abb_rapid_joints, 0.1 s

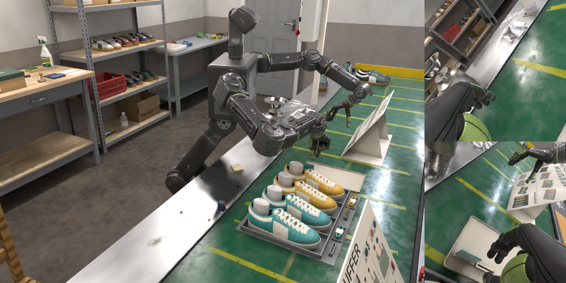R joints 66 51 -81 117 76 -53 -7, 400 -97 134, -2 -2 -100, 33 94 -3, 20, tips 15 29 124, 24 64 125, 6 64 125, -10 40 66, -22 39 60. L joints 95 23 -126 56 107 -102 165, 517 306 142, -3 -2 -100, 76 -65 -1, 94, tips 15 7 124, 21 -101 126, 4 -101 125, -13 -102 121, -28 -99 105. Torso joints 428. Base. Camera 356 -1493 837, -26 87 -43, 96 28 -1
T_ROB_R: MoveAbsJ [66.1,50.7,-81.3,116.6,76.3,-52.6,-6.8], vmax, fine, tool0;
T_ROB_R: g_MoveTo 20.3;
T_ROB_R: Set_thumb [15.0,28.9,124.1];
T_ROB_R: Set_index [23.6,64.2,125.4];
T_ROB_R: Set_middle [5.8,64.2,125.4];
T_ROB_R: Set_ring [-9.8,40.4,65.8];
T_ROB_R: Set_little [-21.7,39.1,59.5];
T_ROB_L: MoveAbsJ [95.4,23.5,-126.2,55.9,107.2,-102.1,165.4], vmax, fine, tool0;
T_ROB_L: g_MoveTo 93.8;
T_ROB_L: Set_thumb [15.0,7.4,123.9];
T_ROB_L: Set_index [20.8,-101.4,125.6];
T_ROB_L: Set_middle [3.7,-101.3,125.4];
T_ROB_L: Set_ring [-12.9,-101.6,121.3];
T_ROB_L: Set_little [-27.7,-99.0,104.7];
Set_torso [427.6];
Set_base [0.0,0.0,0.0];

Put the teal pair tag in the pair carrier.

T_ROB_R: MoveAbsJ [64.2,47.0,-83.0,115.1,76.6,-51.5,-12.9], vmax, fine, tool0;
T_ROB_R: g_MoveTo 20.2;
T_ROB_R: Set_thumb [14.9,29.0,124.1];
T_ROB_R: Set_index [23.1,64.2,125.5];
T_ROB_R: Set_middle [5.1,63.7,124.9];
T_ROB_R: Set_ring [-9.8,40.5,65.9];
T_ROB_R: Set_little [-21.5,39.1,59.6];
T_ROB_L: g_MoveTo 94.0;
T_ROB_L: Set_thumb [15.0,7.5,123.9];
T_ROB_L: Set_index [20.3,-101.1,125.4];
T_ROB_L: Set_middle [3.7,-102.3,125.4];
T_ROB_L: Set_ring [-12.8,-101.2,122.1];
